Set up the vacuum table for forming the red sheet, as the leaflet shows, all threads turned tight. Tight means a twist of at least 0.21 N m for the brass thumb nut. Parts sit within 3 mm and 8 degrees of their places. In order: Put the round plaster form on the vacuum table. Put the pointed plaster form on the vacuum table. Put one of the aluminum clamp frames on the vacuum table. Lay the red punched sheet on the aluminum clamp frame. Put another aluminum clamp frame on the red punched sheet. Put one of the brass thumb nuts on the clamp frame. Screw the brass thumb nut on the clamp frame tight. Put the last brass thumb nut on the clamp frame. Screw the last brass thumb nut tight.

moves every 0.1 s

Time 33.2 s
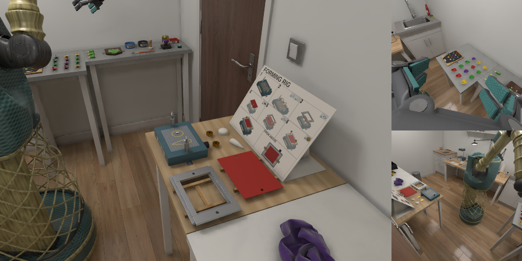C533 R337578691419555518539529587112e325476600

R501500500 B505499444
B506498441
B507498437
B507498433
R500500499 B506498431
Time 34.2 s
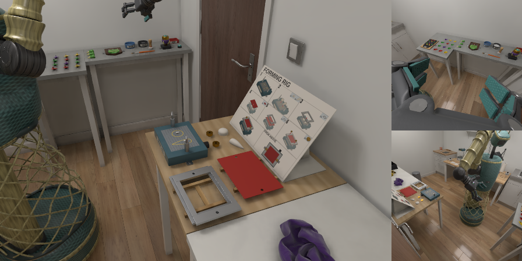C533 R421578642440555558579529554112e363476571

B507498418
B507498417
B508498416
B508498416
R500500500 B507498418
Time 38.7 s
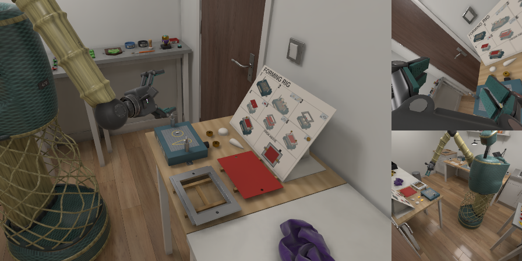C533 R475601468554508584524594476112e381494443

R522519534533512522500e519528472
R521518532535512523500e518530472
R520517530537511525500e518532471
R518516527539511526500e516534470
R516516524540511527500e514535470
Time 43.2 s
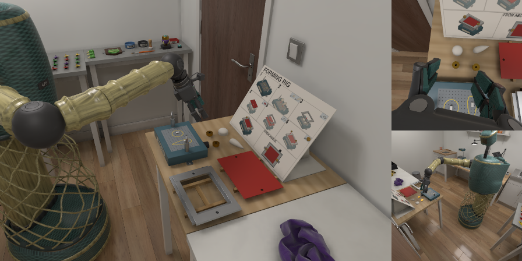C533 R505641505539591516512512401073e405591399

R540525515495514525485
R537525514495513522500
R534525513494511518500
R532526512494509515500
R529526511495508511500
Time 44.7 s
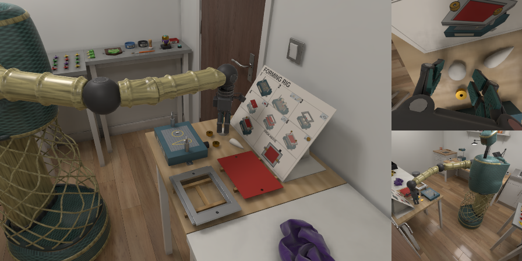C533 R529665514500600500484500401064e427597452

R500513500
R500511500
R500509500
R500505500
hold
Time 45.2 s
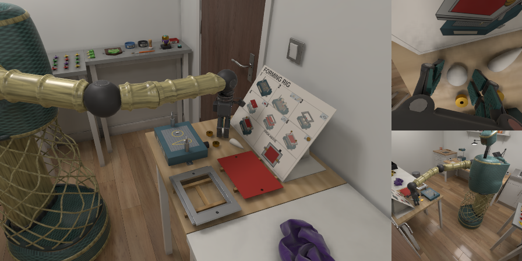C533 R529669514500600500484500401064e427600452

R499499500500500500492
hold
R500500500
R500500500500500500460
R500500500500500500460
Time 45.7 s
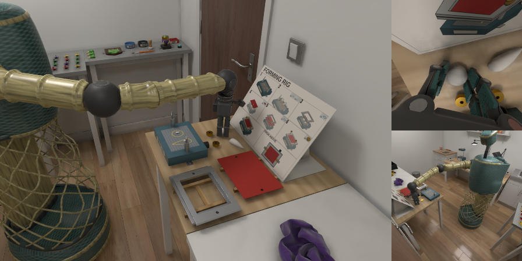C533 R529669514500600500484500401040e427600452

R500499500500500500460
R500500500500500500490
R500500500500500500490
R500500500500500500490
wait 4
R499491500
R496483499
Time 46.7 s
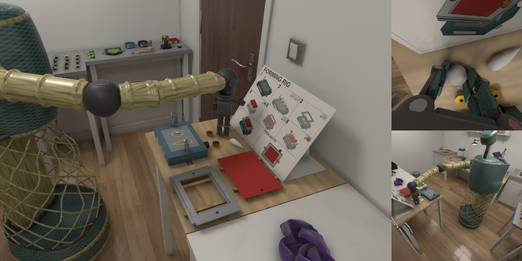C533 R529667514500600500484500401040e427599452

R485479496500499501500
R473480492500496502500
R463481488500494503500e490493460
R456483486499492504500
R453487485499492504500
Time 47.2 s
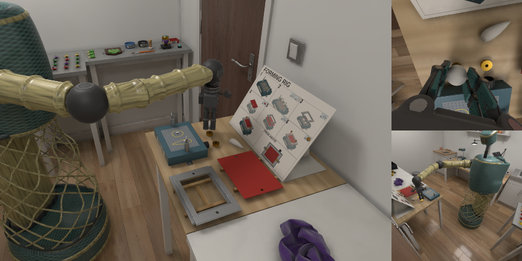C533 R511657508498600499494499400040e423594434

R453489485499493504500
R452491485500495504500
R452493485500497503500
R456497487e483501467
R463501489e484505472
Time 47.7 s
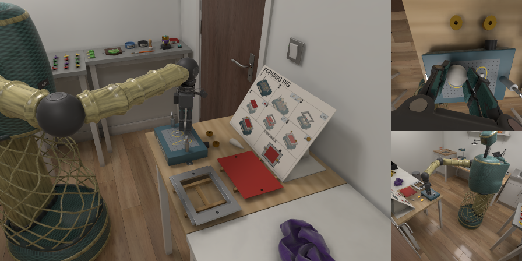C533 R488653501495600498501498400040e413591412

R474506492
R485508496
R493507499
R498502500
hold
hold
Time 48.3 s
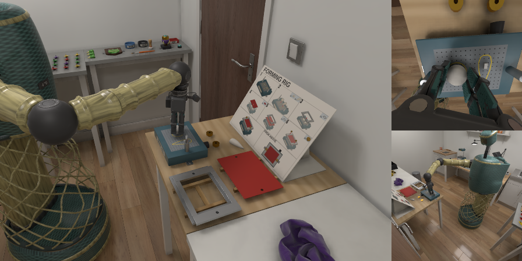C533 R480656498494600498501498400040e410593406

R499502500
R499506500
R499507500500498500500
R499505500501494500500
R499504500501487501500
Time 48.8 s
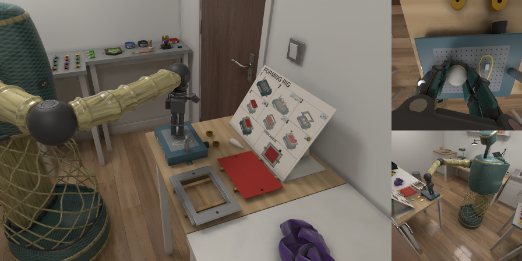C533 R480657498494600498503498400040e410594406

R499503500501479501500
R500503501501474501500
R500503501501472501500
R499503501502473501500
R499503500502473501500
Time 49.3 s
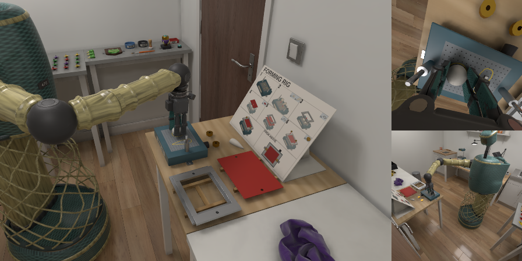C533 R480657498494600498544501410040e410593406

R499503500502472502500
R500503500501472502500
R500502500501472501500
R499501500502472501500
R500500500500501500500
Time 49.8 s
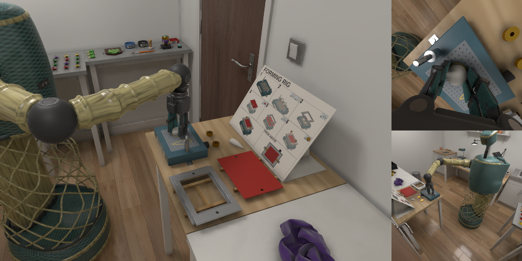C533 R480658498494600498585505448040e410592406

hold
hold
hold
hold
hold
R499500500501499497500
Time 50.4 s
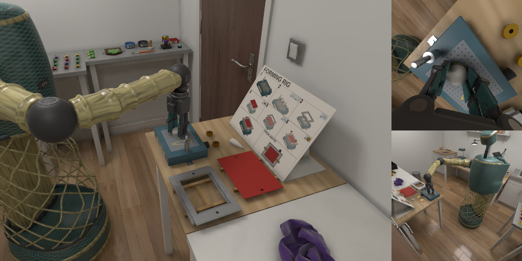C533 R480658498494600498580504440040e410591406

R499500500502496494500
R499501500502496494500
R499503500
R500505500
R500505500500500500512
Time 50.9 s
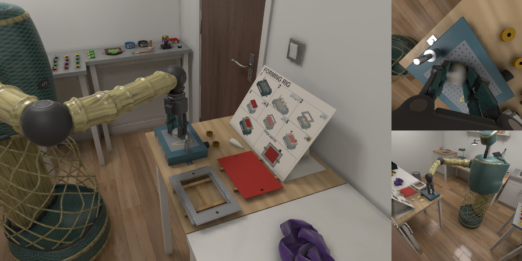C533 R480659498500600500582500443040e408592403

R500500500
hold
hold
hold
R500499501
hold
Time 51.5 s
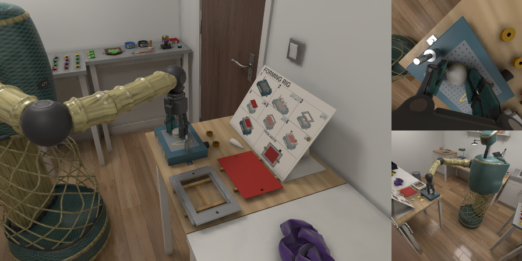C533 R480659498501600500582500443052e408592403

R501496500
R503489500
R512483500500495500500
R525484499500488500500
R536488498500480500500
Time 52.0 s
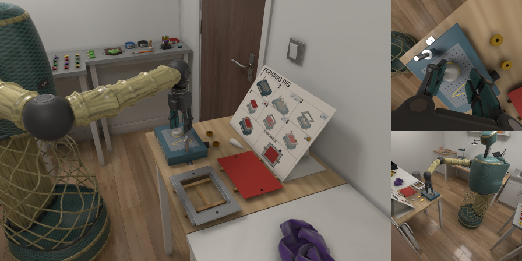C533 R484654498501600500586500448052e410589406

R544491497500473500500e514499523
R547493498499468500500e515501527
R545497498499467500500e516501530
R544499498500466499500
R543502497500465499500
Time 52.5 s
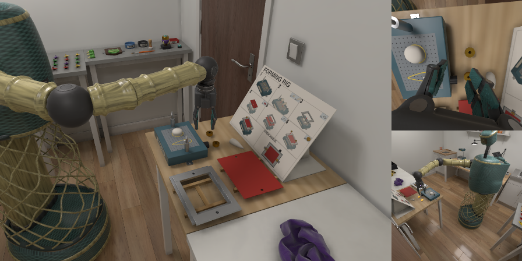C533 R510650497499600501600501507052e418589421

R544503497500466499500
R546507498500466499500
R545512498500468499500
R540519498499474499500
R530522499499482498500
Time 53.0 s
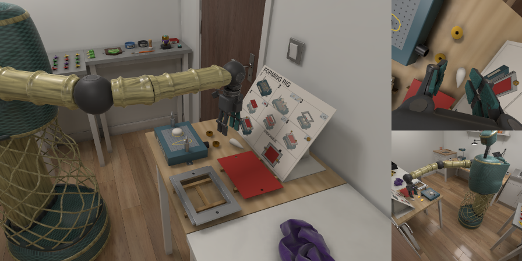C533 R534656495499600501578500562052e426592445

R518520500499491498500
R508514499
R502507499500500499500
hold
hold
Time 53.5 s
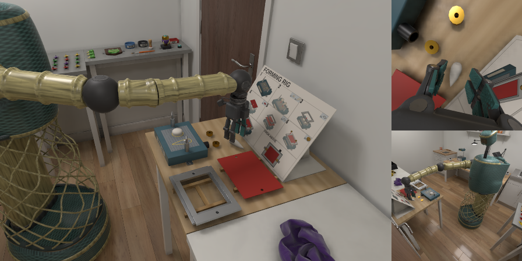C533 R539662495500600501573500568052e427596452

hold
hold
R499505500
R499510500
R499514500500501500500
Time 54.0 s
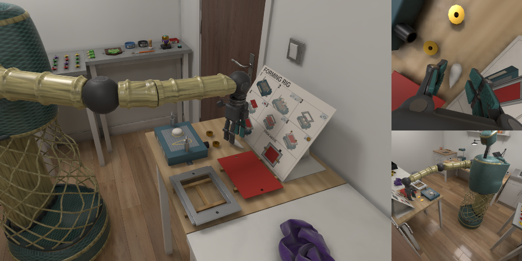C533 R539664495500600501573500568052e427597452

R499513499
R499511500
R500508500
hold
hold
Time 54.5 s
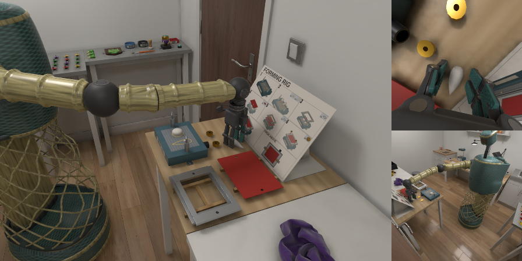C533 R539669494500600501574500568052e427600452

R499499500500500500490
hold
hold
hold
R500500500500500500460
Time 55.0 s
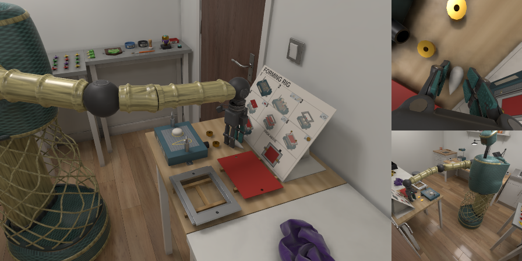C533 R539669494500600501574500568042e427600452

R500500500500500500460
R500500501500500500470
hold
hold
hold
R498491500
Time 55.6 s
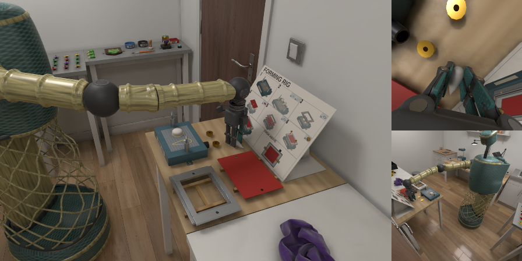C533 R539669495500600501574499568025e427600452

R495482499
R484478496
R471479493500501500500
R464482491500508500500e486492450
R462486492501516501500
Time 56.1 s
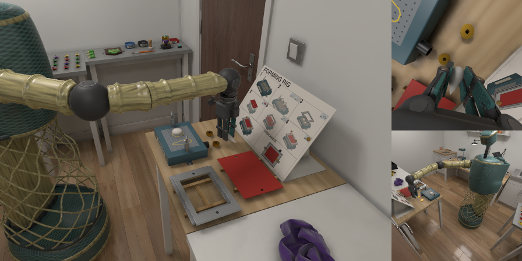C533 R530660493501600500575499566025e423594434

R468490494501524501500
R475492495500531501500
R479495496500534501500
R481496496500535501500
R482496497501534501500
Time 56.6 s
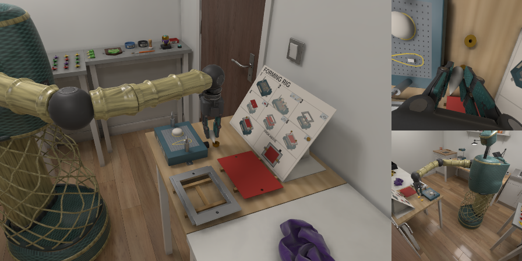C533 R515655489501600500598499519025e417591419

R483497497501534501500e493500484
R484497497500534500500e493501486
R484498496500534500500e493500486
R483498497500534500500e492499486
R482498497500534501500e491499486
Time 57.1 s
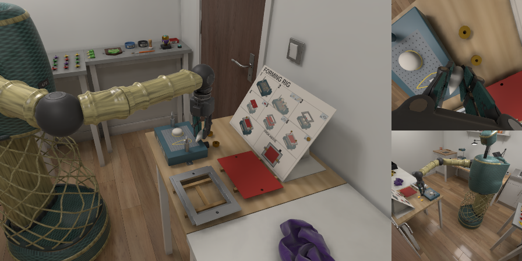C533 R504654487501600500587499450025e412590411

R481498497500534501500
R480499496500533500500
R479500495500531500500
R479502496500527500500
R483505497500517501500
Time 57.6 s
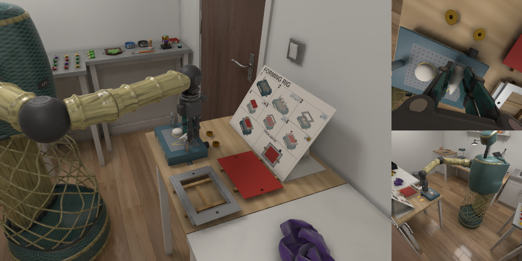C533 R494654485501600500547500412025e407589402

R487508498500508501500
hold
R498501500500501500500
hold
hold
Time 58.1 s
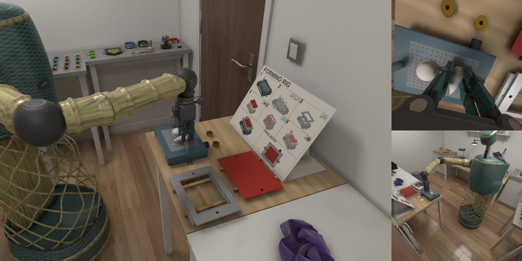C533 R490656484500600500536500407025e406590400

R500501500
R500504500
R500506500
R500505501
R500505501
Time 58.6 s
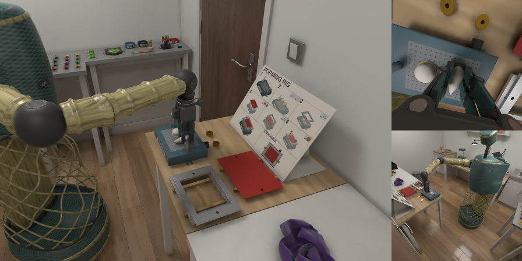C533 R490658484500600500536500407025e406590400

hold
hold
R500500500
R499502501
R499504500
R499504500
R500504499
hold
R500504500
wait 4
R500500500
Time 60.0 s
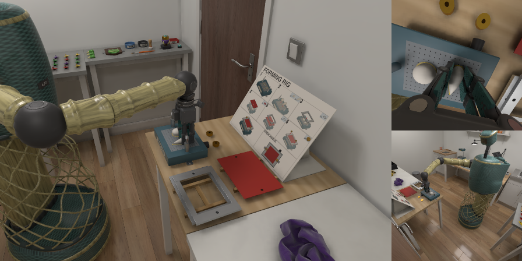C533 R490659484500600500536500407025e406591400

hold
hold
hold
R500500500500500500517
hold
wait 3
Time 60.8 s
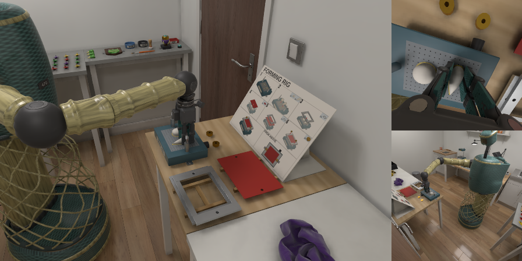C533 R490659484500600500536500407031e406591400

hold
hold
R500500501
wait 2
R500491500
R500480499501500499500
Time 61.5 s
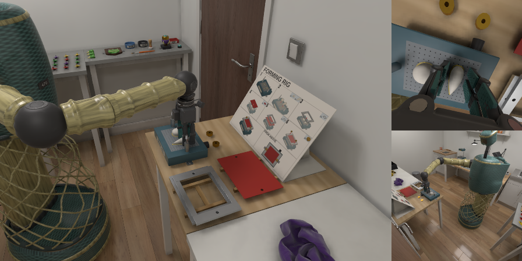C533 R490658484500600500536500407042e406590400

R500467497501500497500
R501457494502500495500
R503451489503500493500e487483484
R505450482504499491500
R508455472505499490500
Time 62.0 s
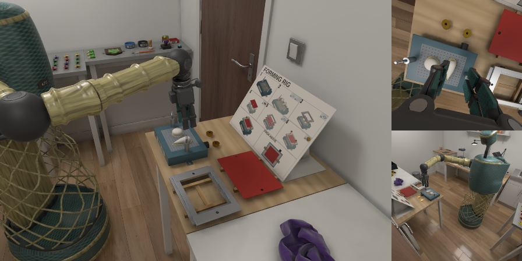C533 R491635479511599505537501407042e400581392

R510463464505499489500
R513474456505500487500
R514485451506500486500e465509466
R514496448506499486500e464516467
R514505447506499486503e465518470
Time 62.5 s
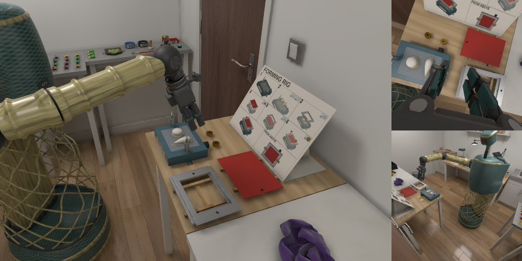C533 R497622457532594514538501407042e383582375

R515511449506500486500e466522473
R514516451506500486500
R514520451505500485500
R513523452505499486500
R512526455505499487500
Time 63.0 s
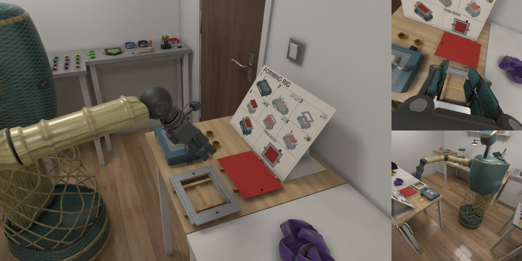C533 R506631426557578525539501408045e365593363

R513529456505500487500
R512532457505500488500e481527492
R511533459504500490500e484528495
R510534464503500492500
R509532470502500494500
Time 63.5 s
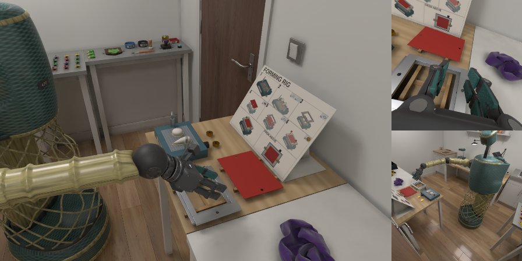C533 R513648403571563531540501408045e356607359

R506527480
R503519490
R501510497
hold
R500500501
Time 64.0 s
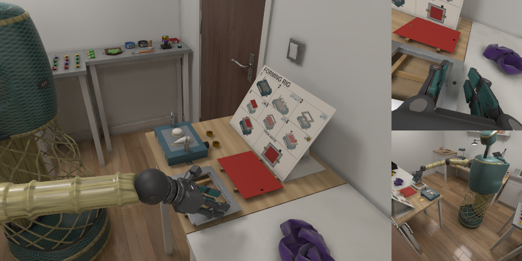C533 R515657397572561532540500408045e355611359

hold
hold
hold
R500499502
hold
R500499502
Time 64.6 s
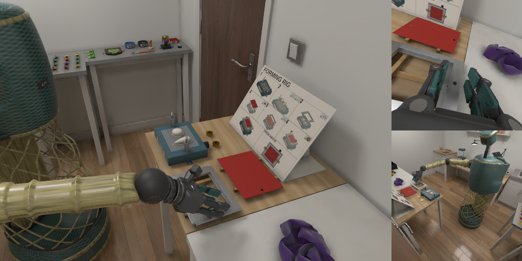C533 R515657397572561532540500408045e356611359

hold
hold
hold
R503503500
R505507499
R504508500
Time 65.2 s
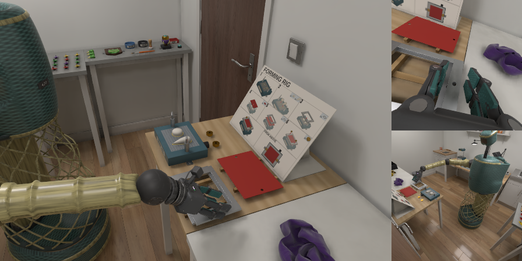C533 R516658397572561532540500408045e357612360

R502506501
hold
R500500501
R500499500499501499496
hold
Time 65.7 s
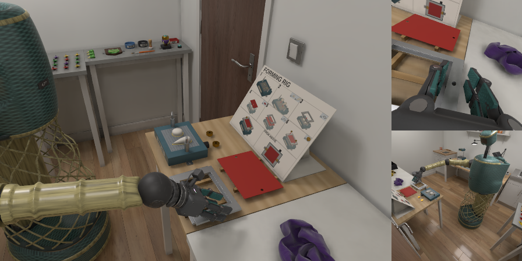C533 R516660397573561531539500408042e357612360

R500499501500500500500
hold
hold
R500500501500500500460
hold
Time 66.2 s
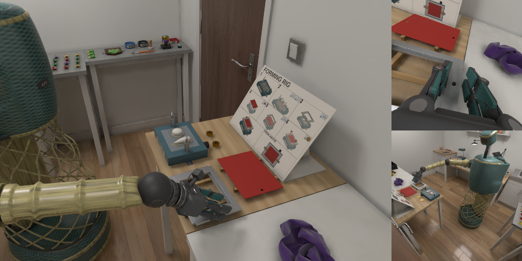C533 R516660397573561531539500408038e357612360

hold
hold
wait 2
R500490500
R500480500
R499468502
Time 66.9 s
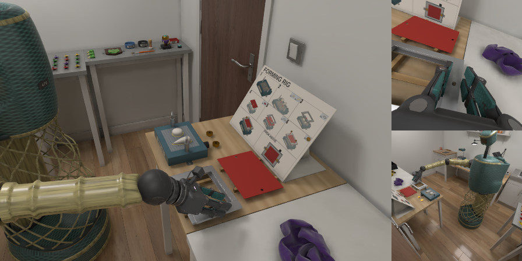C533 R517658396573561531539499408030e357611360

R497461506e498488497
R495458513501500501500
R492460521
R489465531501500501500
R487470538502500501500
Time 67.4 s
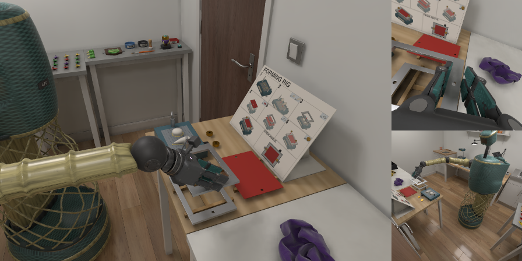C533 R513636405573562530539500408029e356602358

R486478541502500502500
R486484543e503495501
R486487545501500502500e505497502
R484491546502500502500e505496502
R484494546502500502500e506499503
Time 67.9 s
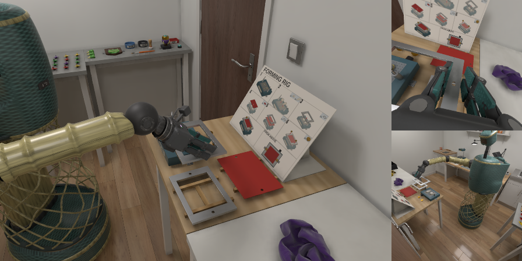C533 R505628429571563531538502407029e357598358

R484496546
R485500546502500501500
R484502546502500502500
R484504546
R485507544501500501500e514505508
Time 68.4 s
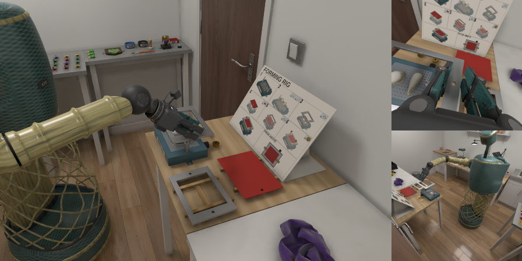C533 R497629454570564531537504407029e363598362

R487510539502500501500e514509509
R489511531e510510507
R493512520
R496512512501499501500
R498506506
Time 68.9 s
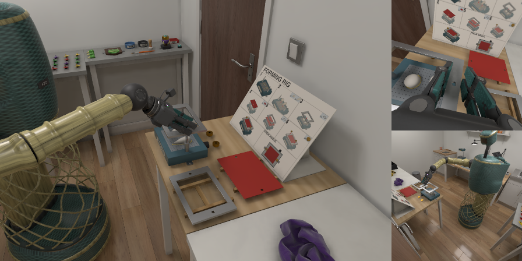C533 R492635468570564531537505407029e368602365

hold
R499499500
hold
hold
hold
R499499500
